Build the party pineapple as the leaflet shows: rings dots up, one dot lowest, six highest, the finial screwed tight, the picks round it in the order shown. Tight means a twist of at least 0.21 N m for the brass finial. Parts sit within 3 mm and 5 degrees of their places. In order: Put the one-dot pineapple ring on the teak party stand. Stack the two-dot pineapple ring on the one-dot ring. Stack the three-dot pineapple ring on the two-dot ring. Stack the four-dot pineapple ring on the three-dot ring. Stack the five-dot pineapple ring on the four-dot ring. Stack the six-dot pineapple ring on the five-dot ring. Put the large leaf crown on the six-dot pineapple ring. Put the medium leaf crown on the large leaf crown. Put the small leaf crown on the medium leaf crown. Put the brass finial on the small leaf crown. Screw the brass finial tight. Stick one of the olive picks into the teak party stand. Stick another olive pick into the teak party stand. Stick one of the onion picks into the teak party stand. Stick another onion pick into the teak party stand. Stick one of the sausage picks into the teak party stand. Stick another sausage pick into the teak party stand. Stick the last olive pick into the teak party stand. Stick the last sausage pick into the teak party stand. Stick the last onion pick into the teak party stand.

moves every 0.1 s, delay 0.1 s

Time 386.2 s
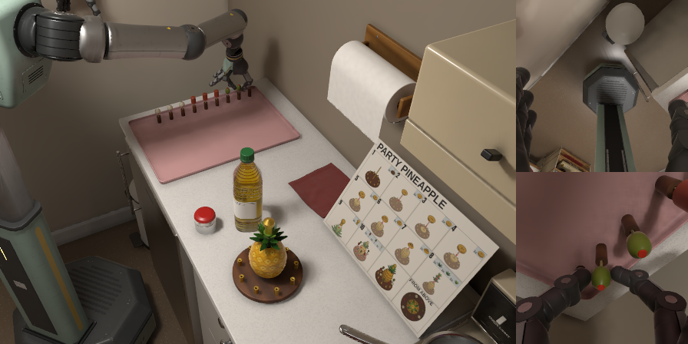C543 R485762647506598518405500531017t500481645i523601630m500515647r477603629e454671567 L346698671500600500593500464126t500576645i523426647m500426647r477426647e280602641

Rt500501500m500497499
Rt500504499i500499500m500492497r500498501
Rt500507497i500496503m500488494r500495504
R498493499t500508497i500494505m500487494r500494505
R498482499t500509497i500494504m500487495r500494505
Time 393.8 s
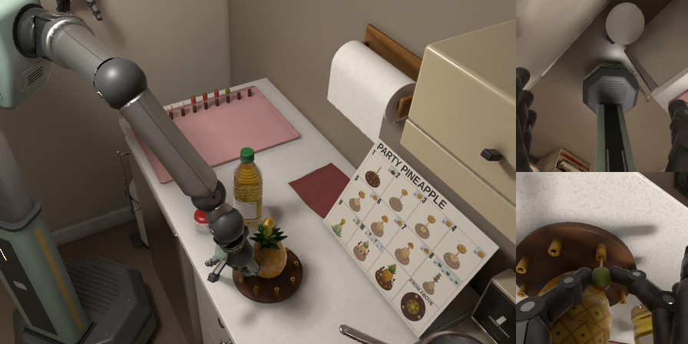C543 R494757435511597520412500547012t500483644i523584643m500513646r477579645e436633453 L346698671500600500593500464126t500576645i523426647m500426647r477426647e280603641

hold
Rt500504499i500502499m500493498
Rt500499500i500501500m500499500
Rm500501500
Rt500499500
Rt500499500i500499500m500501500
Rt500499500i500501500m500501500r500502499
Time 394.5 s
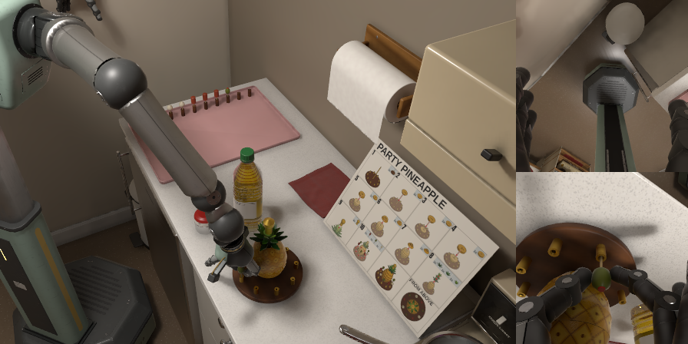C543 R494758435511597520412500547016t500482645i523585643m500515647r477579645e437633454 L346698671500600500593500464126t500576645i523426647m500426647r477426647e280603641

Rt500495500i500503498m500506500r500506497
Rt500492500i500511493m500508500r500514492
Rt500494500i500511492r500514492
Rt500497500i500512490r500513491
Ri500508493r500511492
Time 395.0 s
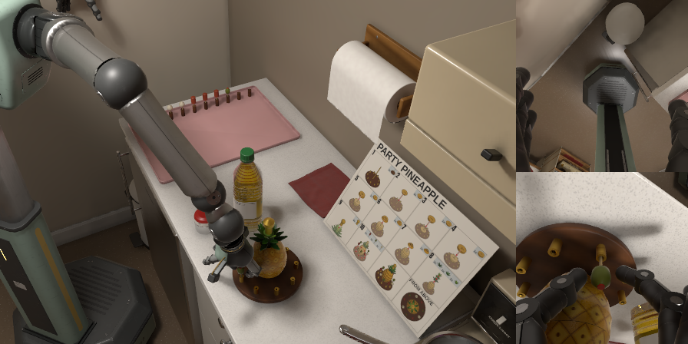C543 R494758435511597520412500547029t500475645i523593637m500522647r477590639e436633454 L346698671500600500593500464126t500576645i523426647m500426647r477426647e280603641

Ri500508493r500508493
R499493500i500506495
R499482500i500506495r500503497
R494473504499500498500e489474498
R485469513498498497500
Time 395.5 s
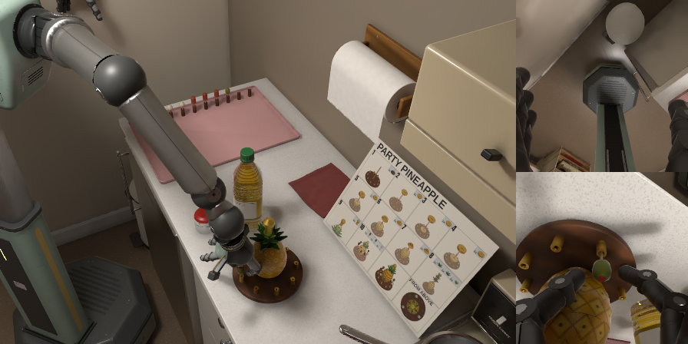C543 R494754435511597520412500548031t500475645i523599633m500523647r477601630e436630454 L346698671500600500593500464126t500576645i523426647m500426647r477426647e280603641

R477474524496497495500i500502498
R470485535495496493500
R466494541495495493500
R466497541495494494500i500502498e490474507
R469499542496493495500e507476518
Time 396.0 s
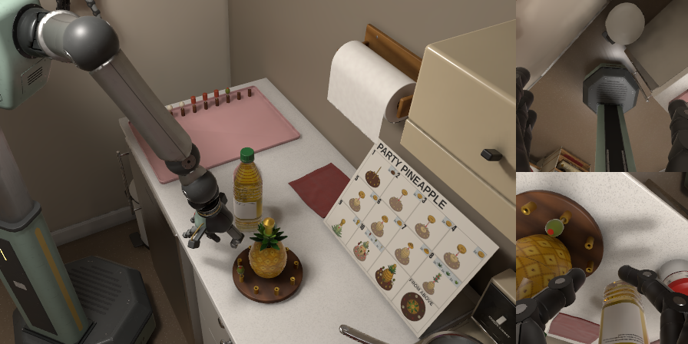C543 R484744447518597514410511543031t500475645i523601631m500523647r477602629e426610454 L345698671500600500593500464126t500576645i523426647m500426647r477426647e280603641

R472501543497493497500e516481522
R474503546499493500500
R476503546500492503500
R478504547501490505500
R480506548502490506500
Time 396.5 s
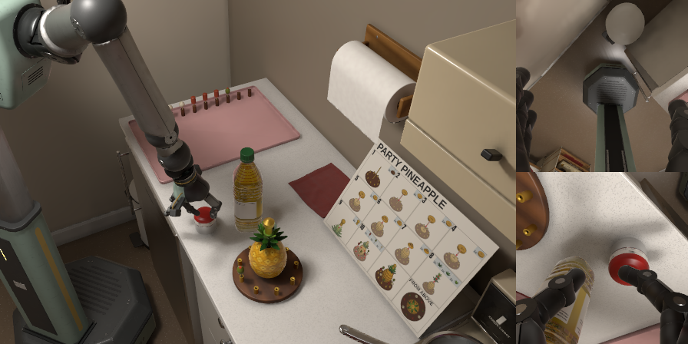C543 R467745473521597511406517529031t500475645i523601631m500523647r477602629e431601462 L346698671500600500593500464126t500576645i523426647m500426647r477426647e280603641

R483508548502490507500
R485509548502489508500
R487509550503489508500
R488509549504489505500e519518508
R488509549504489502500e517521505
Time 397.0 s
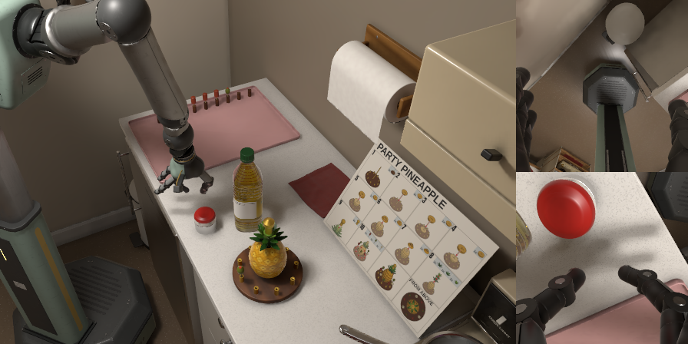C543 R458750500505598517401503510031t500475645i523601631m500523647r477602629e441606469 L346698671500600500593500464126t500576645i523426647m500426647r477426647e280603641

R489509548503490499500
R491510549504490495500
R492510549504490492500
R494511550505491489500
R495511550505491486500
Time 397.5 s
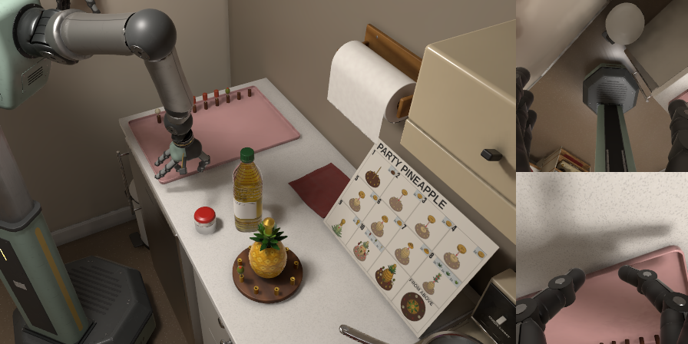C543 R453756528505597525401508490031t500475645i523601631m500523647r477602629e452618474 L346698671500600500593500464126t500576645i523426647m500426647r477426647e280603641

R493510550505490485500
R490506550504488486500
R487502550502486488500
R484499548500484491500
R479496547497483495500
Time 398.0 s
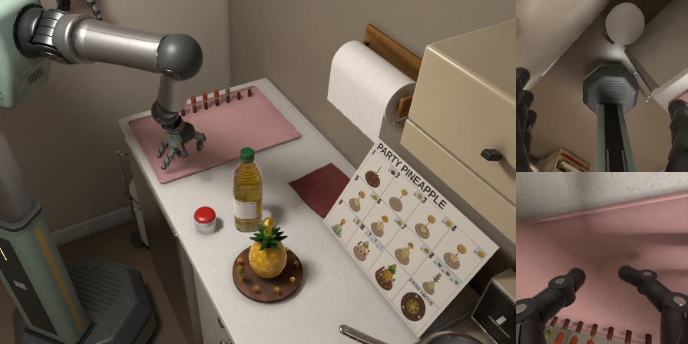C543 R450760556521591535410532471031t500475645i523601631m500523647r477602629e462637484 L346698671500600500593500464126t500576645i523426647m500426647r477426647e280602641

R476492546495482497500
R474488544494481500500
R473486542492480502500
R472484541490479503500
R470482540488479504500e507525563
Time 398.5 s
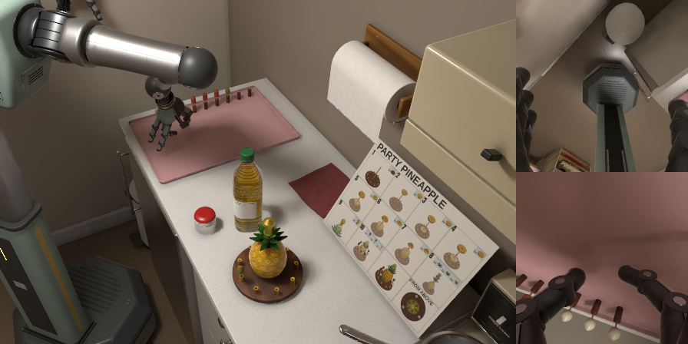C543 R437756581512594533427531439031t500475645i523601631m500523647r477602629e468653501 L346698671500600500593500464126t500576645i523426647m500426647r477426647e280602641

R469482538487480505500e503517570
R469482539487480506500e498509573
R468485538488480506500e494500571
R470491536489480505500e489491570
R476500528491484504500e489488556
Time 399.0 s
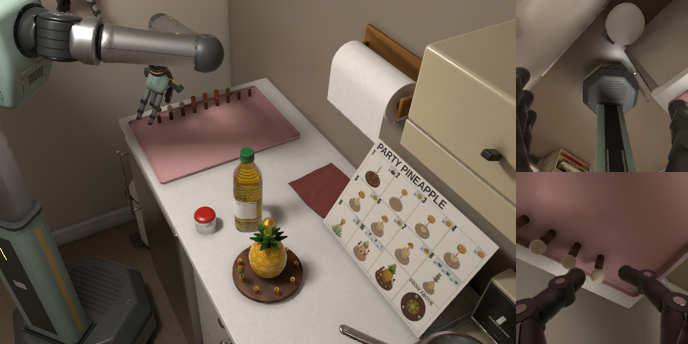C543 R421748602493599514455509411031t500475645i523601631m500523647r477602629e469660536 L346698671500600500593500464126t500576645i523426647m500426647r477426647e280602641

R488511513e492492531
R496513503499498500500e495497515
hold
hold
R499500499
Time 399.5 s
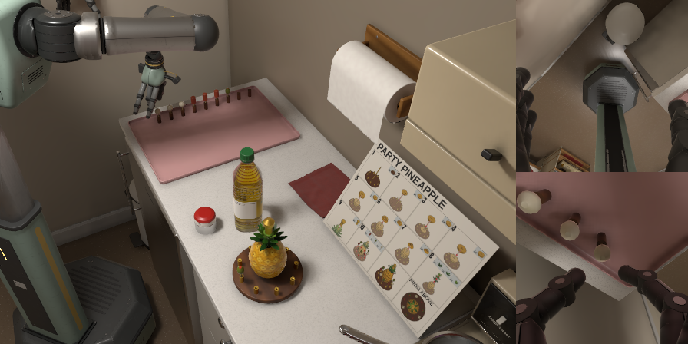C543 R414751610489599504469500405031t500475645i523601631m500523647r477602629e465656552 L346698671500600500593500464126t500576645i523426647m500426647r477426647e280602641

hold
R499505500
R500515500
R500522499
R500523498
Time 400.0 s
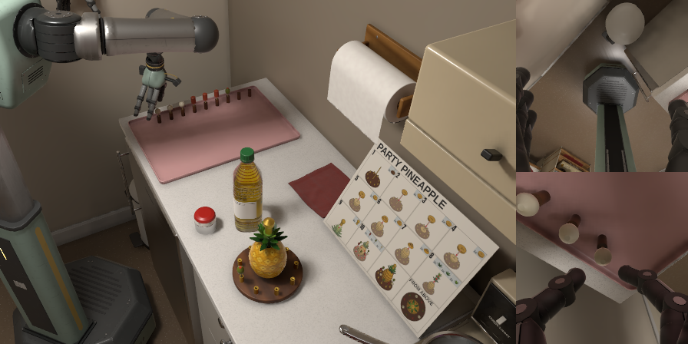C543 R415754610489599504469500405031t500475645i523601631m500523647r477602629e465658552 L346698671500600500593500464126t500576645i523426647m500426647r477426647e280602641

R500515499
R499507499
hold
hold
hold
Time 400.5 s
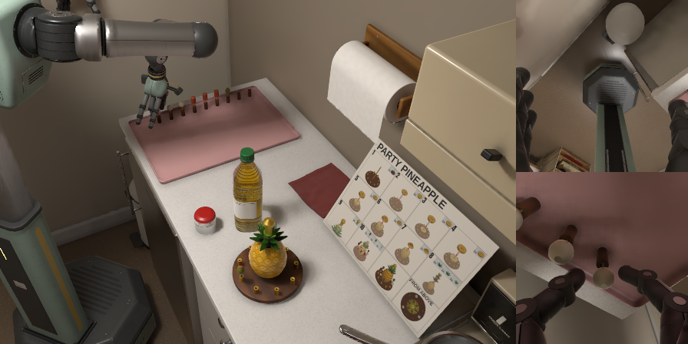C543 R415762610489599504469500405031t500475645i523601631m500523647r477602629e464662552 L346698671500600500593500464126t500576645i523426647m500426647r477426647e280602641

hold
Rt500502500i500502498m500497500
Rt500505500m500494500
hold
Rt500505500m500494500
Rt500505500m500494500
Rt500505500m500494500
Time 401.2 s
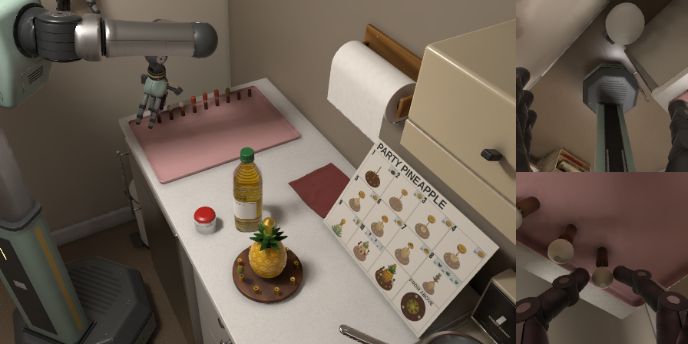C543 R415762610489599504469500405021t500479645i523600632m500518647r477602629e464662552 L346698671500600500593500464126t500576645i523426647m500426647r477426647e280602641

Rt500501500m500497499
R499499500t500503499i500502498m500493497r500498502
Rt500506497i500499501m500488494r500496504
Rt500509496i500495504m500487494r500494505
R499497499i500493505r500494505
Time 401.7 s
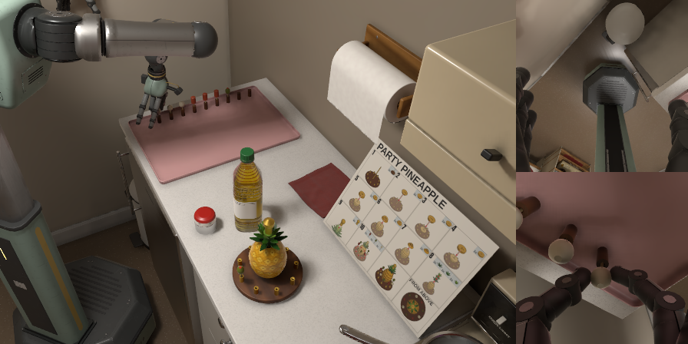C543 R415762610489599504469500405016t500481645i523599632m500515647r477601630e464662552 L346698671500600500593500464126t500576645i523426647m500426647r477426647e280602641

R499487499t500509497i500493505m500487495r500494505
R499476499i500493505r500494505
R500468497500502500500i500493504r500493505
R503465493500505500500i500494504
R511472481500516500500
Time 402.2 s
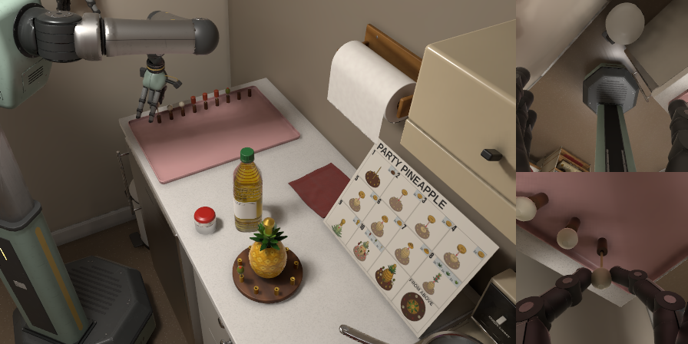C543 R415753609489599504468501405015t500482644i523589640m500514646r477592638e465658551 L346698671500600500593500464126t500576645i523426647m500426647r477426647e280602641

R520483468499526501500i500495502r500497502
R523491459498529502500i500498501r500496502
R520494454496527503500i500498501
R514498451493522506500i500496502
R508501450491515508500i500497501r500497502
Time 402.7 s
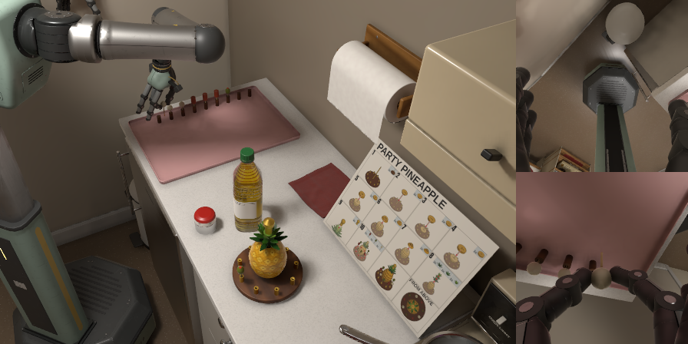C543 R425744592489599506431497428014t500482644i523583643m500514646r477585642e471653528 L346698671500600500593500464126t500576645i523426647m500426647r477426647e280602641

R504503449490511509500i500498501r500496502
R502504447491511509500i500498501
R503504447493514507500
R506505447494518504500
R508506447495521502500r500498501
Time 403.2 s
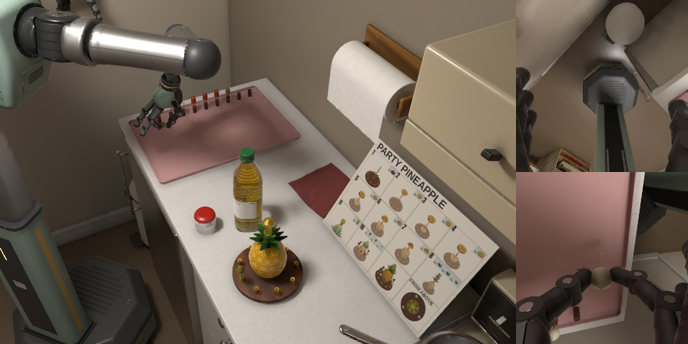C543 R428745567476597496418477447014t500482644i523580645m500514646r477581644e469649503 L346698671500600499593500464126t500576645i523426647m500426647r477426647e280602641

R509506447496523501500e479486447
R509505448496525500500e474486447
R509506449497526499500
R510506449497527499500
R511506449497528498500
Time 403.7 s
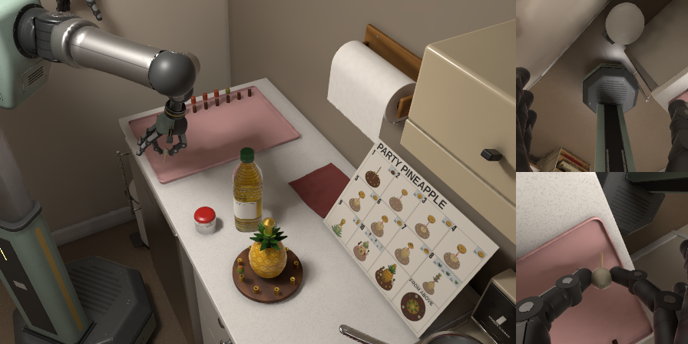C543 R434749536472596501404472493014t500482644i523579645m500514646r477579645e456640473 L346698671500600500593500464126t500576645i523426647m500426647r477426647e280602641

R512506450497528497500e463483463
R512506449497528497500e460485464
R512506449498529497500e459488469
R512506449498530496500e460490474
R513506450497530496500e464490479
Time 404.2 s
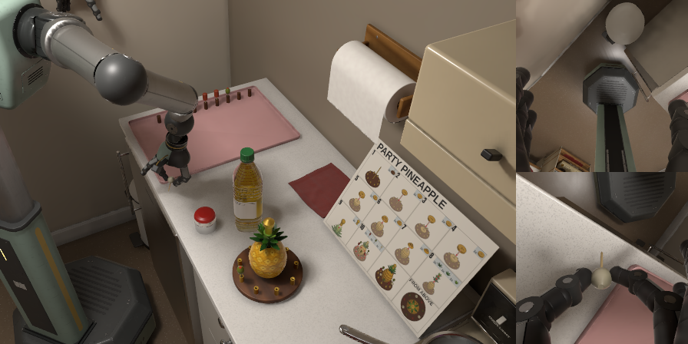C543 R441753508479597509414478545014t500482644i523579645m500514646r477579645e435630453 L346698671500600500593500464126t500576645i523426647m500426647r477426647e280603641

R514505450497530496500e474484489
R515504451497530496500e488476500
R517503451497530496500e497474506
R519502452497529496500e502479508
R521501451497529496500e506483509
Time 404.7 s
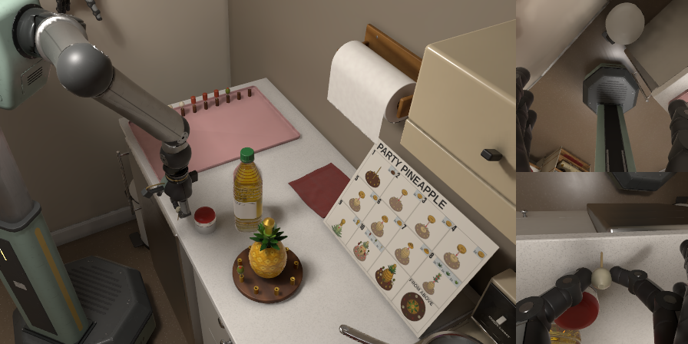C543 R450756482493599511451486586014t500482644i523579645m500514646r477579645e423620448 L346698671500600500593500464126t500576645i523426647m500426647r477426647e280603641

R524499452497529495500e509487510
R527497455497529495500e503495504
R532494461497526496500e498503498
R536490468496523496500
R540484477496519497500
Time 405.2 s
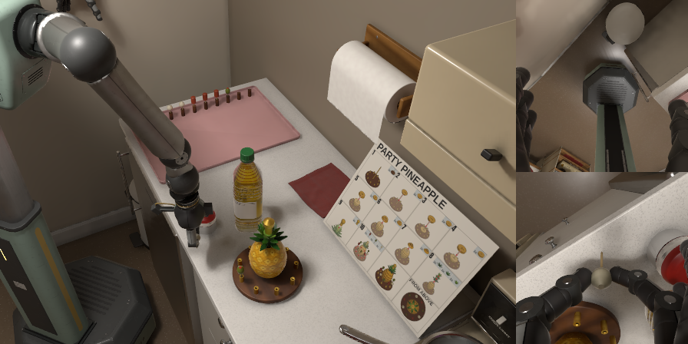C543 R465755457505600506501494600014t500482644i523579645m500514646r477579645e425616451 L346698671500600500593500464126t500576645i523426647m500426647r477426647e280603641

R544481485497515497500
R544483490497512497500
R540487492497510498500
R526500494497506499500
R511511497498503499500
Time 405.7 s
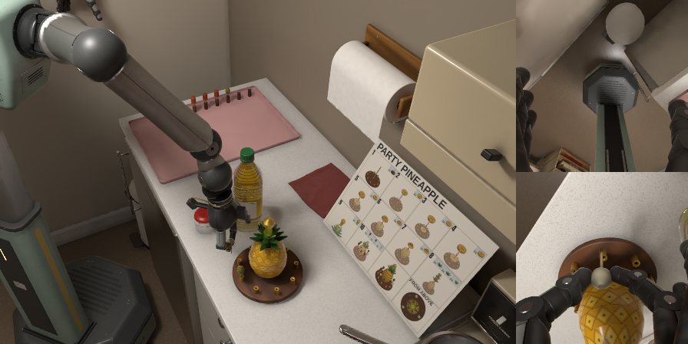C543 R487748449511599499527498596014t500482644i523579645m500514646r477579645e430617454 L346698671500600500593500464126t500576645i523426647m500426647r477426647e280603641

R501510499
R499503499
hold
hold
hold
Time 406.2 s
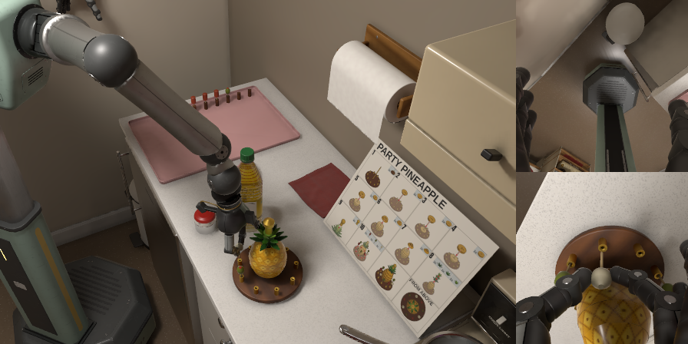C543 R492751448512599496531500595014t500482644i523579645m500514646r477579645e434620455 L346698671500600500593500464126t500576645i523426647m500426647r477426647e280603641

hold
R499501500500500499500
R498502501499500499500
R498502501499500499500
R499502501499500499500
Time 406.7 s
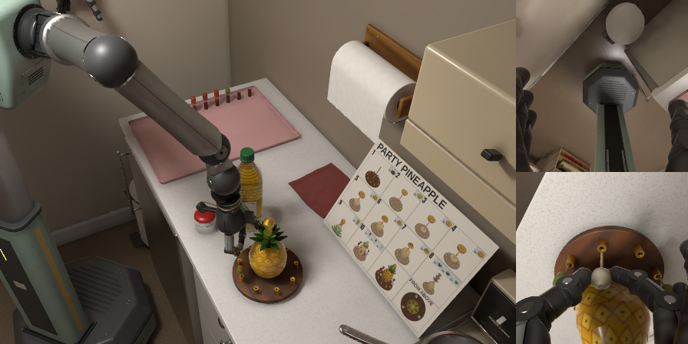C543 R492751448512599495531501595014t500482644i523579645m500514646r477579645e434621455 L346698671500600500593500464126t500576645i523426647m500426647r477426647e280603641

hold
R499500500
R499501499
R499503499
R499503500
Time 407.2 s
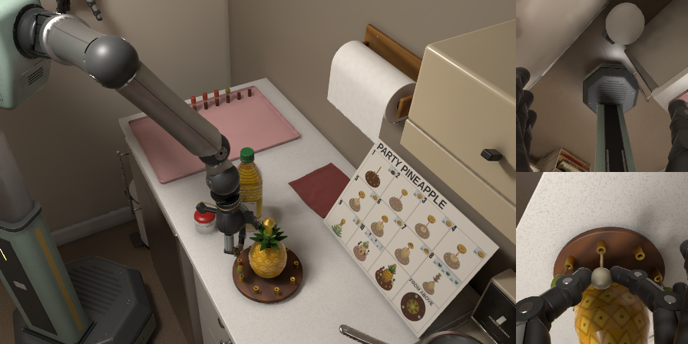C543 R492752448513599494531501595014t500482644i523579645m500514646r477579645e434621455 L346698671500600500593500464126t500576645i523426647m500426647r477426647e280603641

R498504500
R498506500
R499508500
R499508500
R498508499
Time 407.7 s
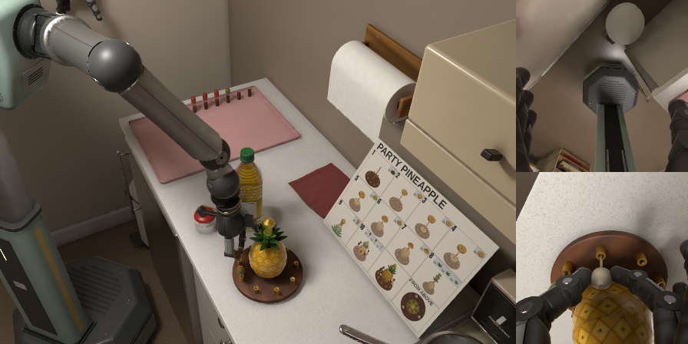C543 R492756449513599494531501595014t500482644i523579645m500514646r477579645e435624455 L346698671500600500593500464126t500576645i523426647m500426647r477426647e280603641

hold
hold
R499500499m500488496
hold
Rt500506498m500491497
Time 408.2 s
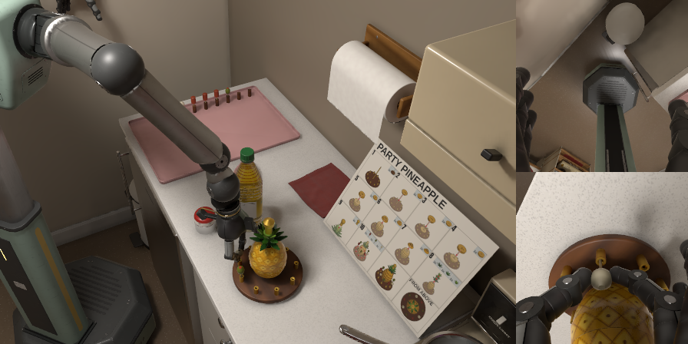C543 R492758449513599494531501595014t500482644i523579645m500514646r477579645e436625455 L346698671500600500593500464126t500576645i523426647m500426647r477426647e280603641

Rt500502499m500497499
Rt500499500m500501500
hold
Rt500499500
Rt500499500m500501500
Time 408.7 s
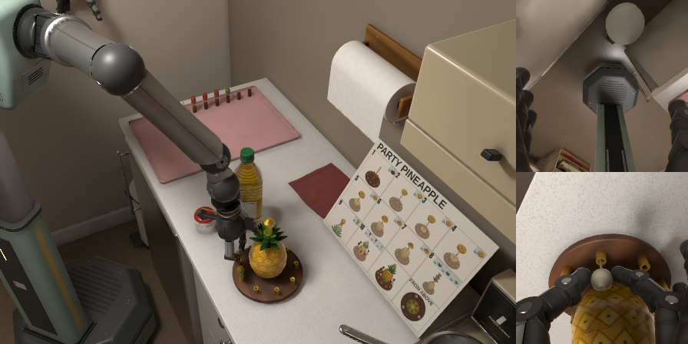C543 R492758448513599494531501595017t500481644i523579645m500516646r477579645e436626455 L346698671500600500593500464126t500576645i523426647m500426647r477426647e280603641

Rt500496500m500503500
Rt500493500i500508496m500507500r500508496
Ri500514492r500514492
Rt500497500i500514492m500505500r500514492
Ri500512492r500511492
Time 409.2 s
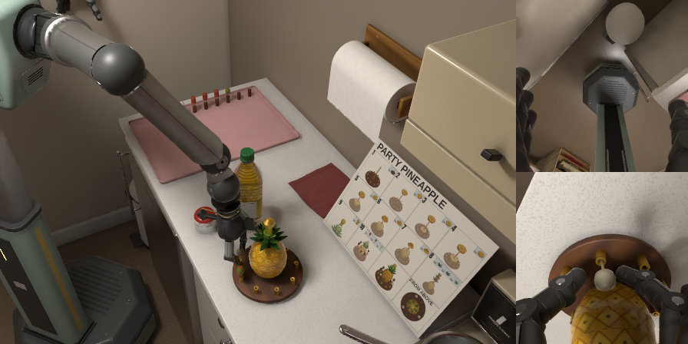C543 R492758449513599494531501595029t500475644i523588640m500522646r477589640e436626455 L346698671500600500593500464126t500576645i523426647m500426647r477426647e280603641

Ri500509493r500509493
R498497499i500508493r500508493
R493489499i500507494r500506495
R485480498r500504497
R472475497i500504496
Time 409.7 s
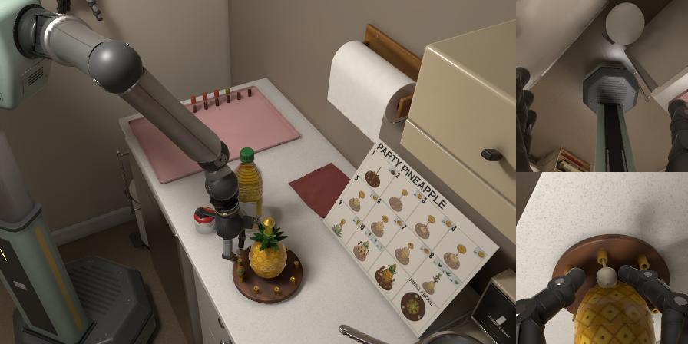C543 R491755448513599494531501595031t500475645i523600632m500524646r477601630e435624455 L346698671500600500593500464126t500576645i523426647m500426647r477426647e280603641

R460475499500498500500
R460481512500489499500
R467487527501479499500e497469513
R478493538501472499500e513472522
R485498545501468499500r500501499
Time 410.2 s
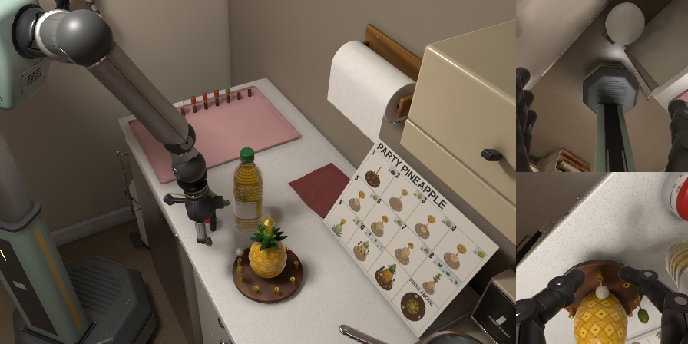C543 R473745455515599497510501599031t500475645i523602629m500524646r477602630e425608454 L345698670500600500593500464126t500576645i523426647m500426647r477426647e280603641

R489499547501467499500
R488498547501467499500
R487498547501471499500
R486498548501474499500
R487498550501477499500
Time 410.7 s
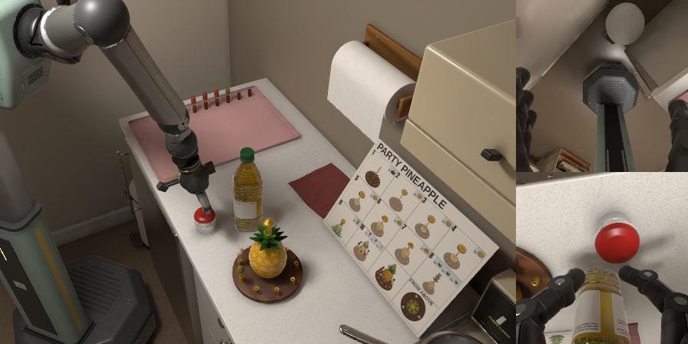C543 R467745482515599508453500588031t500475645i523603629m500524646r477601630e431603462 L346698671500600500593500464126t500576645i523426647m500426647r477426647e280603641

R488498550501481499500
R488498550501484499500e513507507
R488498551501486499500e515510507
R487498550500488499500e519513510
R486498549500490500500e521515512
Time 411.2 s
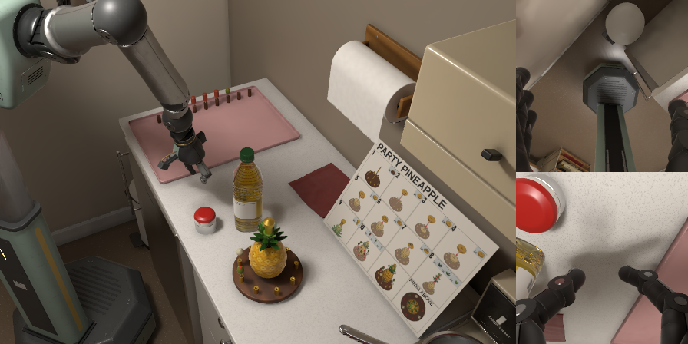C543 R460745510513598514427500568031t500475645i523603629m500524646r477601630e438605466 L346698671500600500593500464126t500576645i523426647m500426647r477426647e280603641

R487498551500492500500
R488498550500493500500
R487498551501494500500
R488498550500495500500
R487498551500496499500
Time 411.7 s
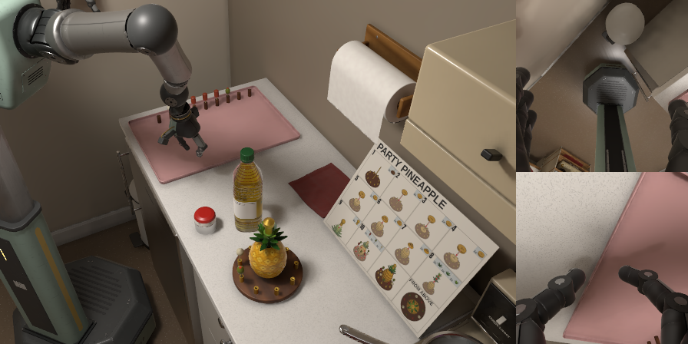C543 R454744538511598515418500557031t500475645i523603629m500524646r477601630e451615475 L346698671500600500593500464126t500576645i523426647m500426647r477426647e280603641

R487498550500497499500
R487498551500497500500
R488498551500498500500
R487498551500498500500
R487498551
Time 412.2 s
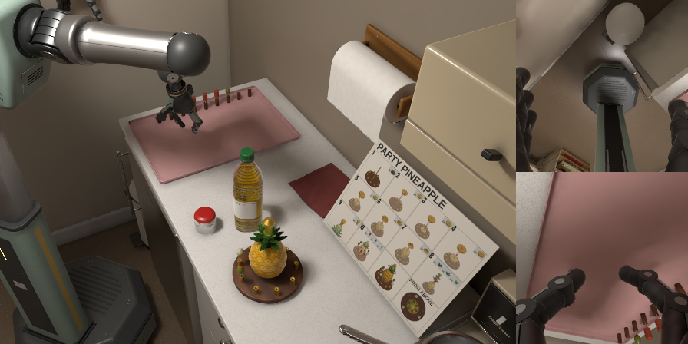C543 R447744566510598516415500553031t500475645i523603629m500524646r477601630e465637490 L346698671500600500593500464126t500576645i523426647m500426647r477426647e280602641

R488499550500499499500e511547549
R487498551500498499500e506540555
R487498550500498499500e502530557
R486499549500498500500e500516556
R487498551e498506557
